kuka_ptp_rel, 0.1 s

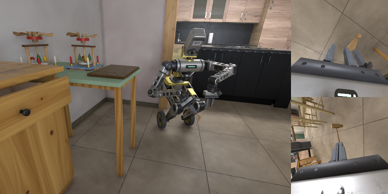R joints 1 30 -28 125 23 -56 -110, 425 -95 459, 65 46 -61, -20 -67 -72, 1. L joints 94 7 -103 75 -82 79 57, 476 -15 531, 0 0 -100, -17 -99 0, 28. Torso joints 22. Base. Camera 1471 -818 1032, -90 25 -36, 25 97 4

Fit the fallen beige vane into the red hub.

R: PTP_REL {A1 0.88, A2 -0.81, A3 -0.83, A4 1.28, A5 1.82, A6 -0.17, A7 -0.29}
R: GRIP(1.4)
L: PTP_REL {A1 -0.18, A2 -0.31, A3 -0.04, A4 -0.54, A5 -0.04, A6 -0.05, A7 -0.21}
